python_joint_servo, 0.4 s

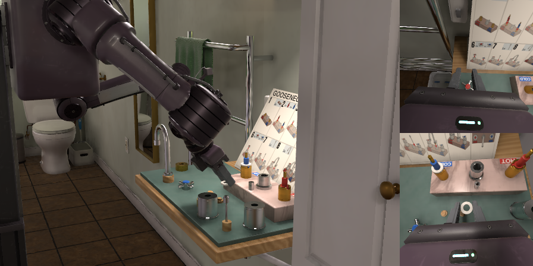R joints 42 38 -79 109 -33 -66 -69, 468 -64 82, 58 4 -81, 6 -100 -1, 29. L joints 9 24 -3 102 -42 -59 -128, 602 260 169, 66 -3 -75, -5 -100 0, 25. Torso joints 881. Base. Camera -127 -1214 522, 40 89 -23, 91 -41 -1
right.servo_j([0.731, 0.669, -1.386, 1.904, -0.584, -1.156, -1.208])
right.gripper.move(0.029)
left.servo_j([0.161, 0.425, -0.049, 1.783, -0.739, -1.026, -2.239])
left.gripper.move(0.025)
torso.move(0.881)
base.move(0.000, 0.000, 0.000)

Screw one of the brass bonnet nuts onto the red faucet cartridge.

right.servo_j([0.758, 0.820, -1.137, 1.913, -0.855, -0.950, -1.179])
right.gripper.move(0.018)
